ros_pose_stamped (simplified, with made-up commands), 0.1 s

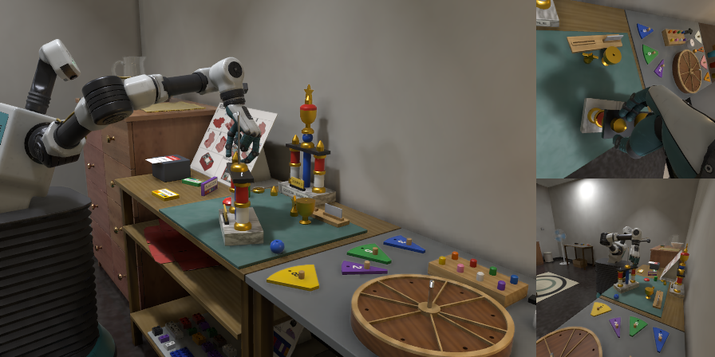R 427 -592 924, -28 24 -93, 39 -86 -34, 31, tips 15 23 124, 23 69 125, 6 69 125, -10 41 61, -22 41 55. Base. Camera -403 -1551 1210, 68 69 -27, 71 -70 0
pose: {position: {x: 0.4268, y: -0.5921, z: 0.9239}, orientation: {x: -0.957, y: -0.220, z: 0.112, w: 0.152}}
gripper: {position: 0.0309}
thumb: {thumb_x: 0.0153, thumb_y: 0.0232, thumb_z: 0.1242}
index: {index_x: 0.0233, index_y: 0.0691, index_z: 0.1250}
middle: {middle_x: 0.0057, middle_y: 0.0691, middle_z: 0.1251}
ring: {ring_x: -0.0104, ring_y: 0.0407, ring_z: 0.0606}
little: {little_x: -0.0223, little_y: 0.0405, little_z: 0.0553}
base: {forward: 0.0000, left: 0.0000, turn_left: 0.000}

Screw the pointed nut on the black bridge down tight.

pose: {position: {x: 0.4267, y: -0.5919, z: 0.9240}, orientation: {x: -0.938, y: -0.290, z: 0.123, w: 0.144}}
gripper: {position: 0.0314}
thumb: {thumb_x: 0.0155, thumb_y: 0.0235, thumb_z: 0.1242}
index: {index_x: 0.0234, index_y: 0.0707, index_z: 0.1253}
middle: {middle_x: 0.0067, middle_y: 0.0698, middle_z: 0.1251}
ring: {ring_x: -0.0094, ring_y: 0.0387, ring_z: 0.0636}
little: {little_x: -0.0213, little_y: 0.0405, little_z: 0.0573}
